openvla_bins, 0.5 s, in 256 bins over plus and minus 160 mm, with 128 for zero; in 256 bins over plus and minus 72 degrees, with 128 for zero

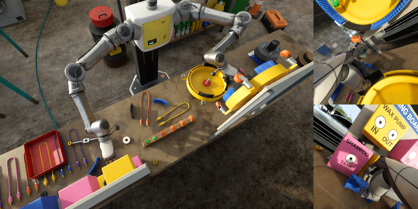R -247 342 926, 14 78 61, 27 56 -78, 28, tips 15 28 134, 26 72 135, 7 73 136, -11 44 71. L 499 -157 1068, 23 40 89, -91 -25 34, 5, tips 17 -39 134, 25 -61 135, 7 -59 135, -11 -47 60. Base. Camera 1024, 0 -44 -90

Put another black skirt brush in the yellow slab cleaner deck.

128 128 128 128 128 128 69 128 128 128 128 128 128 128 128 128 128 128 128 135 130 135 124 112 135 0 128 128 128 128 128 128 128 128 128 128 128 128 128 128 128
